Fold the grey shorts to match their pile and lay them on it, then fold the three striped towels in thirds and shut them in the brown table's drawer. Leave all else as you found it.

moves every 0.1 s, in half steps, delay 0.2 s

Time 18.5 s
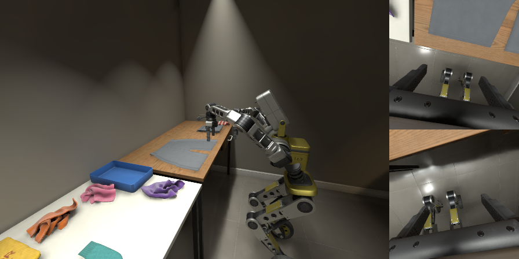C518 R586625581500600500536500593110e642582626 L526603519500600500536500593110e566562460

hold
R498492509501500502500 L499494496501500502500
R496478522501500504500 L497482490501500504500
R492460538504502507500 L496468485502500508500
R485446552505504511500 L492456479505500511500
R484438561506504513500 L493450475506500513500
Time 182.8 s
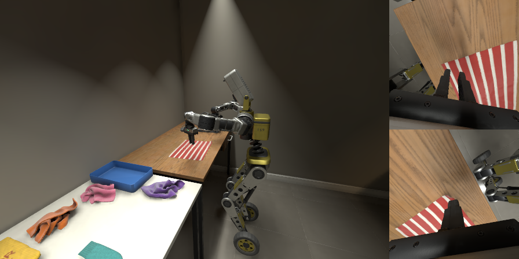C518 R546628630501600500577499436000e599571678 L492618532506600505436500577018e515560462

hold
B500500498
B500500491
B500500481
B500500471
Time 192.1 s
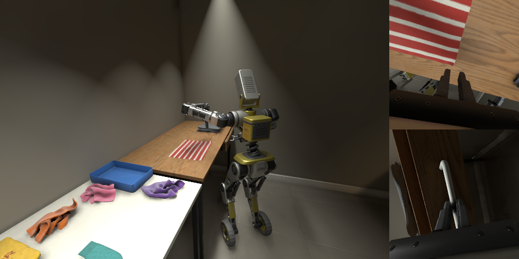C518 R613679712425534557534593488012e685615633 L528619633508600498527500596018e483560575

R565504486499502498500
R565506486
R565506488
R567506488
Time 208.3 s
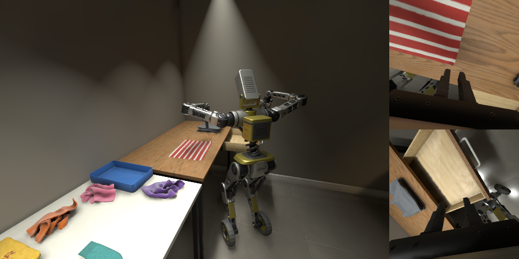C518 R669594667469592524566539436039e725555595 L528618633508600498527500596018e483560575

R478520510501498527500e511574511
R463520510501494525500e504574524
R449518510501490525500
R434514510500486523500e489566542
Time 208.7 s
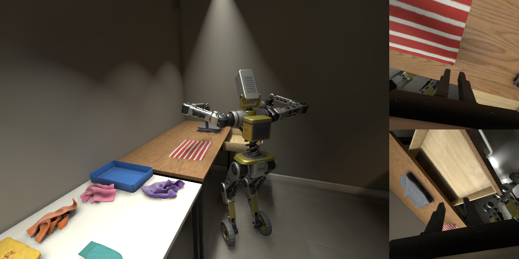C518 R664598669451584524558552437039e728572597 L528618633508600498527500596018e483560575

R424512509499482519500e479564553
R415512509500478516500e472550557
R408516507501474512500e465540562
R405520503502472506500e455532569
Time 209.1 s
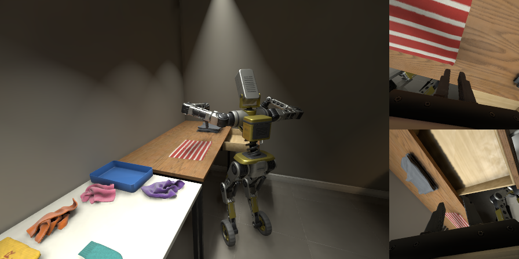C518 R648601672436575516557561445039e723585608 L528619633508600498527500596018e483560575

R404522499502470499500e452516567
R405522495503468495500e446500569
R407518493506468492500e443492565
R411516487509468489500e438482563
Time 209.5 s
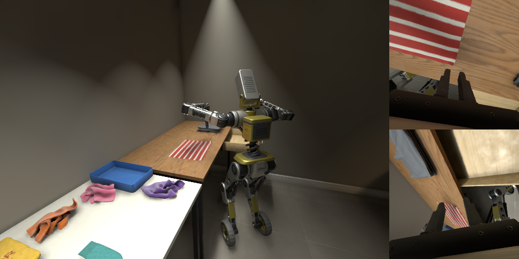C518 R629605672433574504566562458039e716589620 L528619633508600498527500596018e483560575

R419514485510470485500e441468556
R428512487514472482500e441460549
R437512488515472479500e441456543
R445514490516474477500e442452537 Le500500500
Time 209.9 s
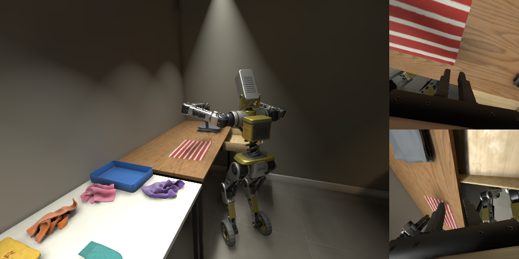C518 R610608670441581494580557479039e703585634 L528619633508600498527500596018e483560575

R457512493518476476500e445446528
R466510497518480476500e450444520
R476508503518482476500e448448516
R483506507520484476500e451448511
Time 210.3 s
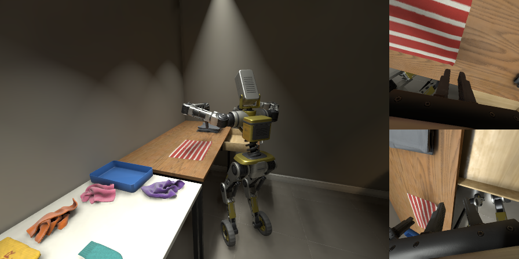C518 R599611668458590495591542502039e689574642 L528619633508600498527500596018e483560575

R491504511520486476500e457444503
R495502514519490478500e463448500
R500500515517492481500e466456497
R504496515516492481500e469456494
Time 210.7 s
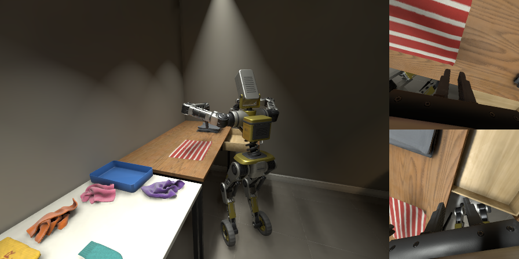C518 R596613670477597506596521519039e677559645 L528619633508600498527500596018e483560575

R504494515514494484500e474466495
R504494513513496486500e478470494
R506496513511498489500e482476495
R505494511508498492500e486480495
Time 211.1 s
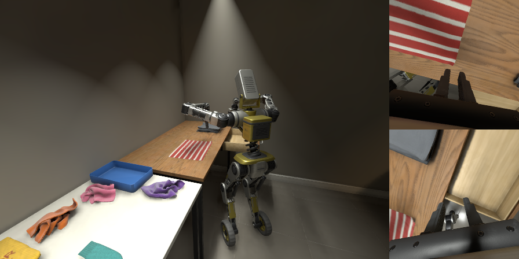C518 R597612673488598515597508525039e672553644 L528618633508600498527500596018e483560575

R504496507504498493500e491486496
hold
hold
R500500500
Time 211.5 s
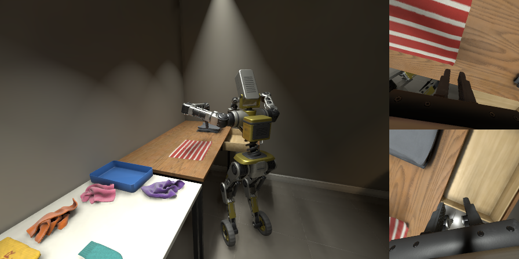C518 R598611675495598520596500526039e669548643 L528619633508600498527500596018e483560575

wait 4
B500500504
B500500514
R500500500502500499500 B500500527
R498500499 L498500499 B500500540
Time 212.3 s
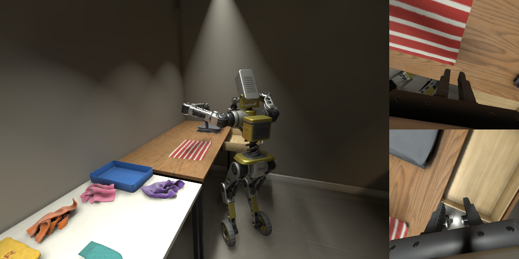C518 R597611675494598519596500527039e669549643 L527619633508600498526500597018e483560574

B500500551
B500500560
R498500501 L499500498 B500500567
B500500572
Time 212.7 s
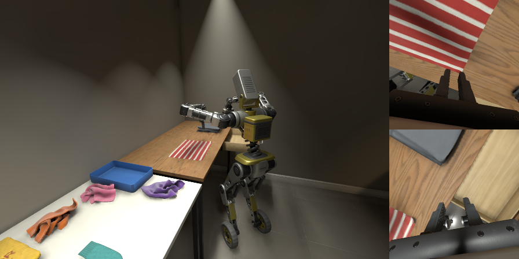C518 R580611673492598519592500540039e657548649 L516619621508600499513500599018e481560560

B500500574
B500500573
L500500500 B500500570
B500500564
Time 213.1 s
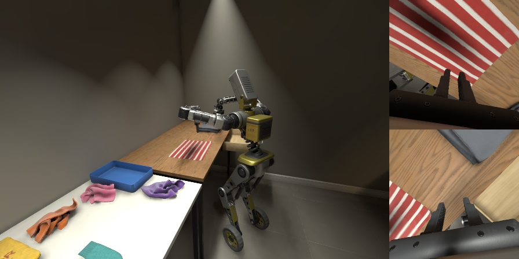C518 R553611664488598517581500559039e634548658 L503619600508600501491500600018e481560532

B500500556
B500500545
L501500502 B500500533
R502500501 B500500520
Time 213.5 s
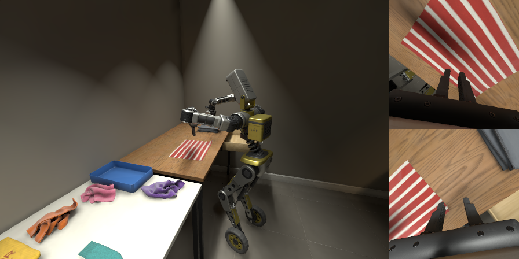C518 R532611652485598515568500573039e612548661 L495619579508600503472500596018e487560508

L501500502 B500500509
L501500504 B503500511
R501500502 L501500502 B509500525
R498500501 B514501542
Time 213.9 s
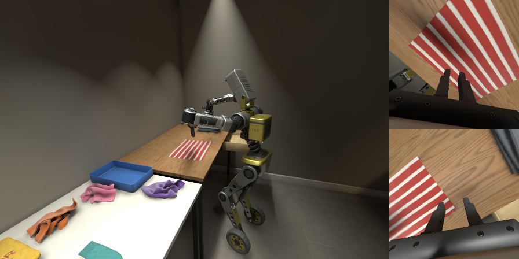C518 R526611647484598514564500577039e603548662 L493618573508600503466500594018e490560499

R496502499 L497502497 B518501555
R497500497 B521501563
B522501566
B521501564
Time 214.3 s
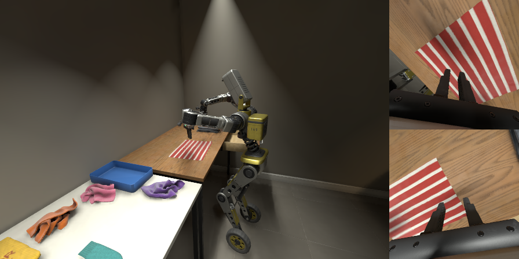C518 R509611640482598511553500585039e587548664 L486619561507600504454500589018e492560490

B518501556
B514501544
B509501528
R502500501 B503500511
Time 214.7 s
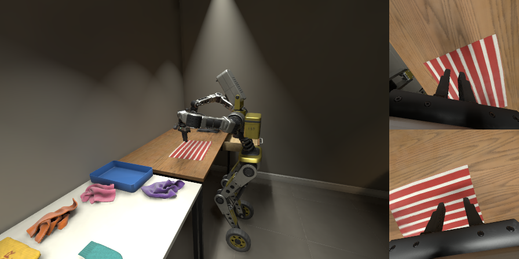C518 R485611624481598508535500594039e553548663 L478619543507600505438500578018e499560472

R503500503 L501498504
hold
hold
L499502498
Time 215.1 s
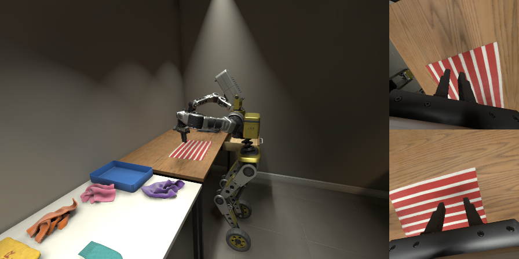C518 R483611622480598507534500594039e550548662 L478618541506600505436500577018e500560471

hold
hold
hold
R515502487499500498503 L484500502499506502523
R534504474499500496503 L466500503497512505500
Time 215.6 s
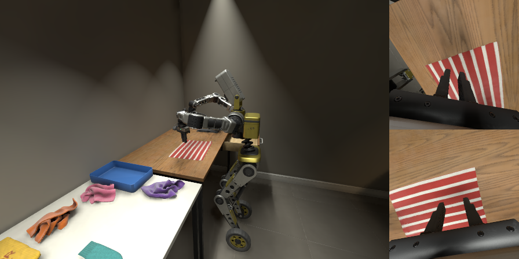C518 R483611622480598507534500594039e551548662 L478619541506600505436500577018e500560471

R551508459498500494500 L450502506496520509500
R564512445498500492500 L438502509495526512500
R564516439496500493500 L435502512494528514500
R560518438496500493500e489490482 L439504511494528514500
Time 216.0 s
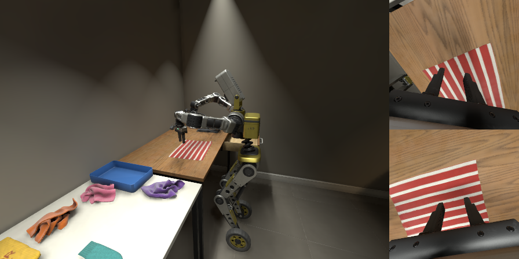C518 R492612615484598506534500594042e551547662 L469619542502600503446499584041e497560476

R555520435497500490500e482490474 L445506511494528514500
R548522435497500490500e477496469 L449506512494528514500
R538524435495500491500 L458506512494528514500
R532524435495500491500 L465506510495526512500
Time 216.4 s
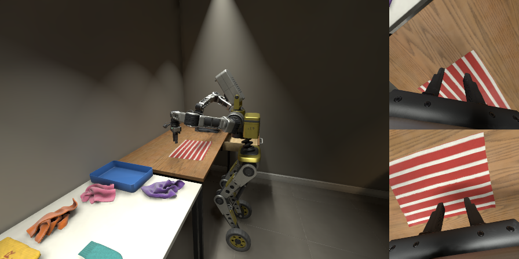C518 R503616603488599504534500594042e549546659 L458619545493600499462499593041e495560481

R523526433498500492500 L473510507497526511500
R517528433 L482512509499526511500
R512530430499498496500 L487518514498524509500
R509534429 L490526517500524508500e496504507
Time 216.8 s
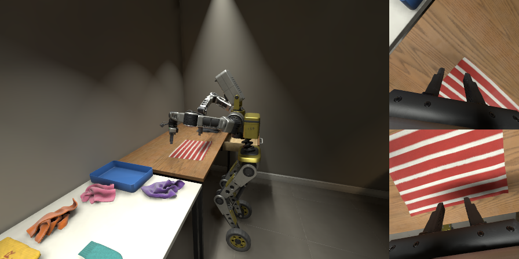C518 R510622587495600502534499594042e540547647 L449622547483598498485500599041e493561485

R504538426498498499500 L491534521500524508500
R501540421498498499500 L494538522500524506500
R498544418497498497500e470526421 L497544526502524506500
R494546417499498496500 L500550529502524508500
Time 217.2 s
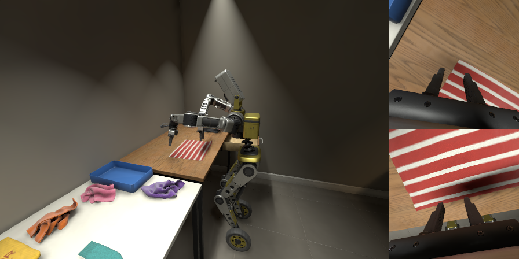C518 R512629573497600502532500595042e534550637 L447627551477597501501500600041e492562487

R489548414499498498500 L503554532500524508500
R485550417498498499500 L505554532500522506500
R483542432498498499500 L506546528502518506500
R486528450 L503532520501514504500
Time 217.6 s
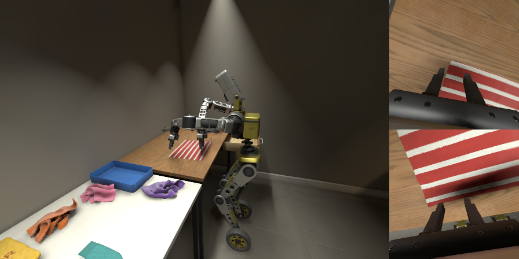C518 R510639554499600501531499595042e527558619 L447637557473596506520500598041e490567490

R493514473 L503516512
hold
hold
hold
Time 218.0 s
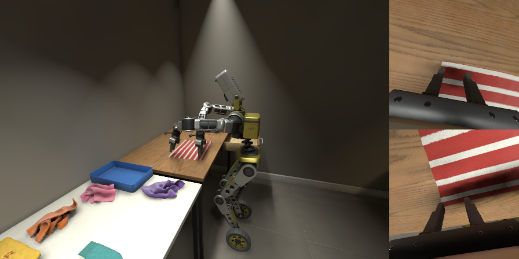C518 R508645543500600500530500595042e526565608 L448645561471595509530500595041e489571493

R499508502 L502508499
R499520502 L502518499
R501532502500498500500e496526499 L504532499
R500536500e495538504 L506538498501500502500
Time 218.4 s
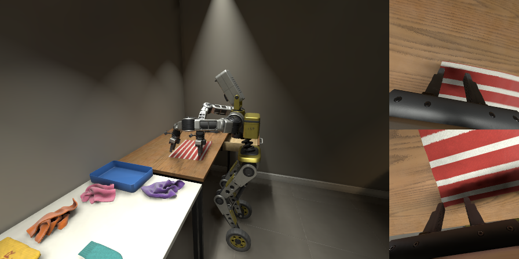C518 R507646543500600500530500595042e525565608 L448645562471595509530500596041e489571493

R500532500e496534499 L504532501
R501522502 L504522501
R501512502 L502512499
hold
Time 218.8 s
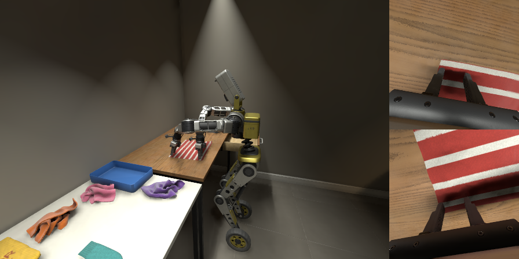C518 R507653543500600500529500596042e525572608 L449652562470595509530500595041e489574493

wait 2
R500500500 L500500500
R500502500 L500504500
R500504500
R499506498 L500504500
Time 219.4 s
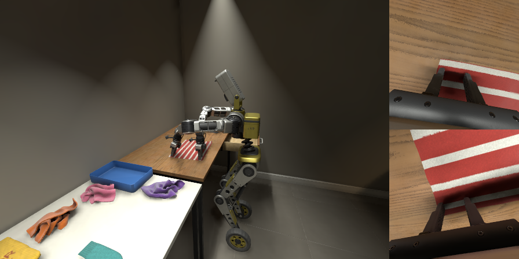C518 R507655543500600500529500596042e525573608 L449654561470595509530500595041e488575493

hold
R500504500500500500497 L500504500
hold
hold
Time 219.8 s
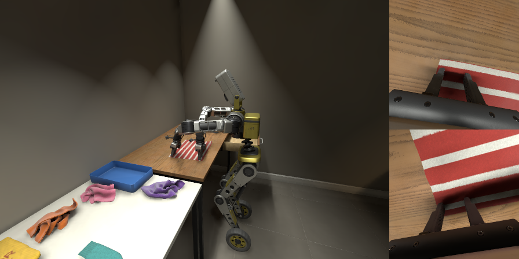C518 R507655543500600500529500596042e525573608 L449655561470595509530500595041e488575494

hold
hold
R500504500500500500490 L500504500500502500490
R500504500500500500490 L500504500500502500490
R500504500500500500490 L500506500502500499490
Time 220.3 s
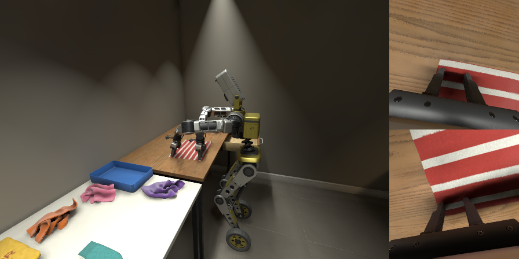C518 R507656543500600500529500596029e525573608 L449655562470595509530500595034e488575494

R500504500500500500490 L500506500501500498490
R501506502500500500490 L499504498499500498490
R502506501500500500490 L500504500500500500490
R500504500502500499490 L500504500500500500493
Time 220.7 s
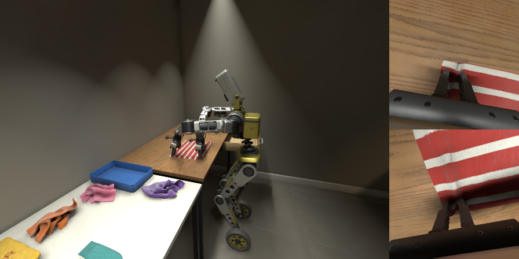C518 R507656543499600500529500596019e525573608 L449655562470595510530500595014e488575493

R500504500501500498495 L500506500500500500494
R502506499499500498495
hold
R502506499500500500500 L499506498
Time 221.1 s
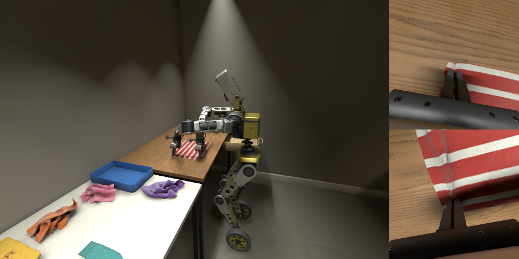C518 R507656543500600500530500596003e525573608 L449655562470595510530500595005e488575494

L499506498499500498490
R502504499
hold
R502506499
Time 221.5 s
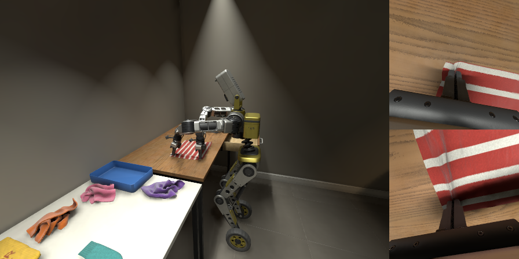C518 R507656543500600500530500595003e525573608 L449654562470595510531500595002e488575493

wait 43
R503498503498500499500 L502500499498498499500
R504486507 L503490503496498499500
R506472513496500501500 L504478513494498500500
R508462521494500502500 L506466521494498502500
R509462526490500503500 L507462525492496502500
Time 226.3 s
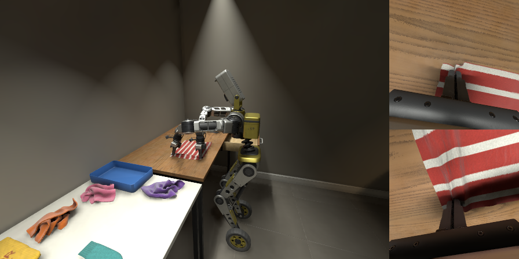C518 R508654544500600499530501596003e524572609 L450654562470595508530501595002e488575494

R510466528490500503500 L508464529490496503500
R511470532488500503500 L509470533488496503500
R510474537488500503500 L512476536488496503500
R511482539486500502500 L511482539487496504500
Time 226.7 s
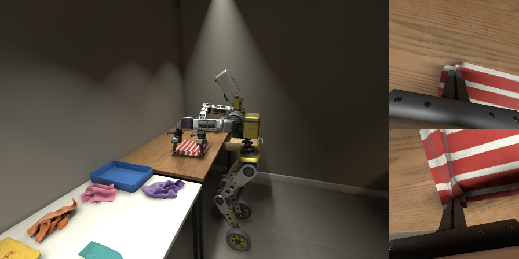C518 R510646549498600493530507595003e525567619 L451646567469595502527507596002e488570501

R511490539482500503500 L511488539485494504500
R511494540483500505500 L511494540483494507500
R513496540483500505500 L511494540481494507500
R513496540483500505500 L513496540481494505500
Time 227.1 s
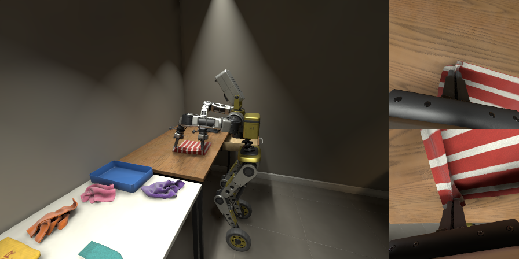C518 R512642557495598482529519594003e528564634 L454642575466594491524518596002e488568513

R511498540483500505500 L513500540483494505500
R511504539483500505500 L511506539485496504500
R513512538483500505500e535514559 L510512537485496506500
R512520536485500504500e536520556 L510518537485494506500
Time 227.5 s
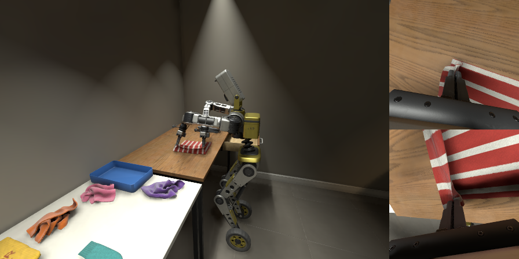C518 R515641566491595469528532590002e535565650 L457641584463590477518532593002e490569530

R510524535487500504500e538530554 L510524535487496506500
R507524527488500503500e530526540 L507524527488498503500
R505518519490500503500 L505516519490498503500
R505510509 L505510511
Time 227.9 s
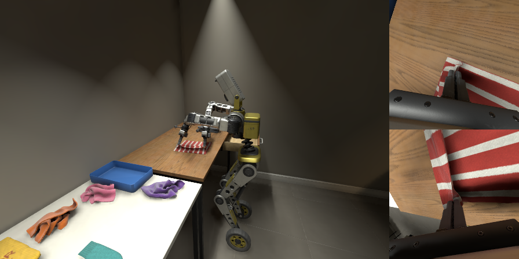C518 R518646575487589457527545585002e545571665 L459645593460585465513543589002e498576547

hold
hold
R500500500
hold
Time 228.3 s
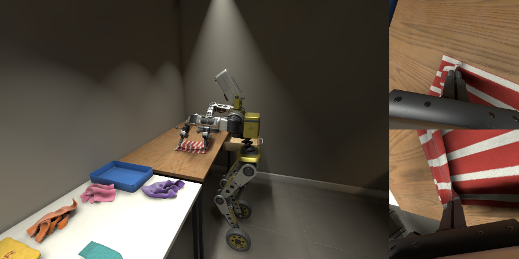C518 R518647577486588454526548584002e546573666 L460647595460583462512546588002e499577550

L500500500500498500500
hold
L500500500
hold
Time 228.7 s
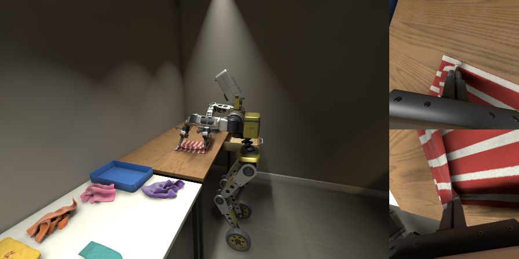C518 R518647577486588454526548584002e546573666 L460647595460583462511546588002e499577550

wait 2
R501502502504500499500 L501502504504502499500
R502506506510500497500 L502504508510504497500
R503508512515500496500 L504506513515506496500
R504508515519500495500 L504508515519506495500
R504510515521500494500 L505508519521506494500
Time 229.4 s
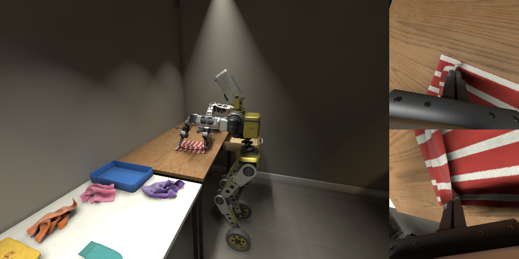C518 R519648578488590458527543586002e545572665 L460647596461586466514542590002e499577549

R502510516521500494500 L503508518521506494500
R501508512517500495500 L502506516517506495500
R502504508513500496500 L503504512512504497500
R504502505 L504502505506502498500
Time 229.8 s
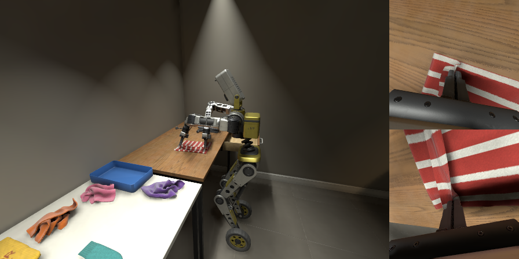C518 R519650581492596473529529591002e542569661 L461649600463591482520527594002e495576544

hold
hold
hold
hold
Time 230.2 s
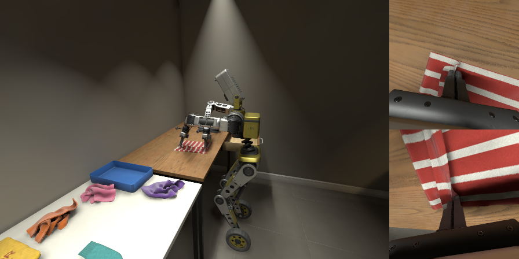C518 R520650582493597477529524593002e540568659 L462649601464592486521523595002e494576542

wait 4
R499500498504500499540 L500500500504502499540
R500498500510500497540 L499498498510504497540
R500494500515500496540 L497496497515504494540
R500494500519500495540 L498494499517506493540
R501494502521500494529 L499494498519508495532
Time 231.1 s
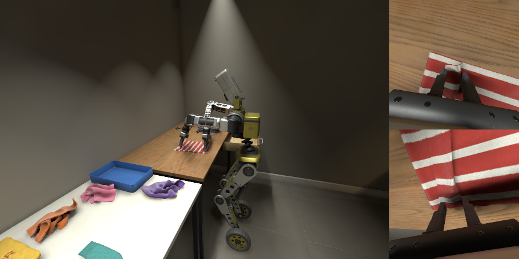C518 R520650582494598480529521593043e539567657 L462649601465593489523520595043e493576539

R501494502519500495500 L500494500519508495500
R500494500515500496500 L500496500515506496500
R500496500512500497500 L500498500510504497500
R500498500508500498500 L500500500506502498500
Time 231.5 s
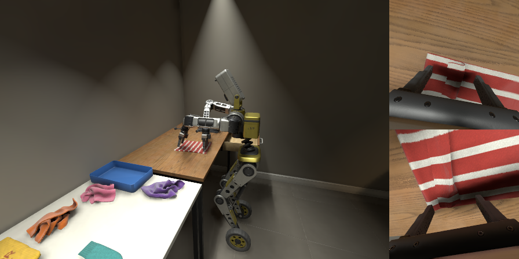C518 R520649582498600495530506595088e535564649 L462648601469595504528505596088e490575530

R500500500 L500500500
Re501494498
hold
hold
